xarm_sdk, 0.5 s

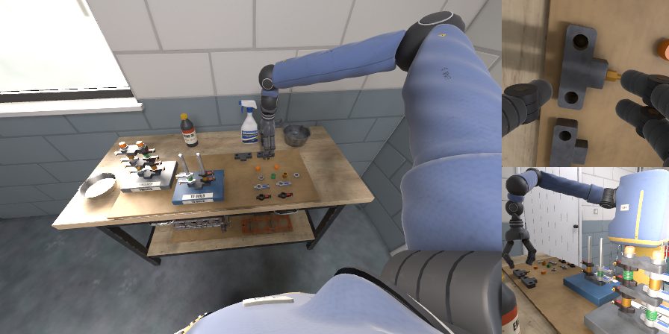R 797 -287 79, -1 1 -100, -100 5 1, 62, tips 0 -42 177, 15 42 178, -15 41 178. Base. Head -15 45. Camera 135 -29 655, 67 -18 -72, -26 -97 0
arm.set_servo_cartesian([796.9, -287.4, 79.1, 179.7, 0.5, -93.0])
arm.set_gripper_position(344)
arm.move_thumb(0.0, -42.5, 176.7)
arm.move_index(15.2, 41.8, 178.5)
arm.move_middle(-15.2, 41.3, 178.1)
base.move(0.0, 0.0, 0.0)
head.move(-15.1, 45.4)

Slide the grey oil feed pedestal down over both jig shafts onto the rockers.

arm.set_servo_cartesian([798.8, -295.9, 59.8, 179.9, 0.5, -99.9])
arm.set_gripper_position(346)
arm.move_thumb(0.0, -42.8, 176.7)
arm.move_index(15.2, 42.0, 178.4)
arm.move_middle(-15.2, 41.5, 178.1)
base.move(0.0, -0.1, 0.0)
